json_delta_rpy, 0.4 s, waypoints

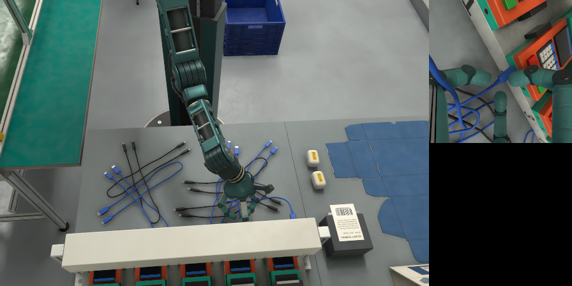R 507 420 52, 55 31 -78, 77 -56 32, 26, tips 0 -22 137, 18 10 136, -18 10 136. Base. Camera 887 429 1086, -50 -15 -85, -35 94 4

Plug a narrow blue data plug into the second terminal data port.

{"arm": {"position": {"x": -3.4, "y": -2.4, "z": 4.0}, "grip": 0.18, "thumb": {"thumb_x": 0.0, "thumb_y": -0.1, "thumb_z": 0.3}, "index": {"index_x": 0.8, "index_y": 0.8, "index_z": 0.1}, "middle": {"middle_x": -0.8, "middle_y": 0.3, "middle_z": 0.1}}, "base": {"forward": 0.1, "left": 0.0, "turn_left": 0.0}}
